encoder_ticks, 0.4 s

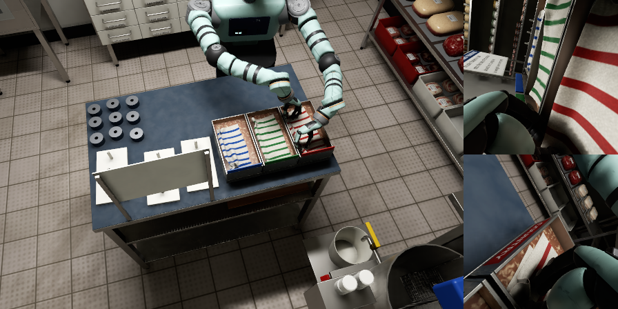R joints 110 15 -71 49 124 -80 -27, 608 127 925, 27 -16 -95, -16 97 -20, 17, tips 13 25 104, 18 54 105, 4 55 106. L joints 81 37 -27 52 103 -72 -52, 761 155 927, 52 -7 -85, -17 97 -18, 17, tips 13 -24 105, 17 -52 105, 3 -55 105. Torso joints 149. Base. Camera 1436 -189 2075, -50 4 -87, 8 100 0
3305,2219,1240,2602,3455,1139,1736,17,13,25,104,18,54,105,4,55,106,2973,2471,1740,2645,3217,1226,1451,17,13,-24,105,17,-52,105,3,-55,105,149,0,0,2048

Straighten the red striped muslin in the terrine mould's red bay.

3303,2222,1241,2605,3455,1140,1735,11,13,28,104,18,51,105,4,50,105,2975,2468,1738,2642,3214,1228,1451,11,13,-29,105,18,-50,106,3,-51,105,148,0,0,2048
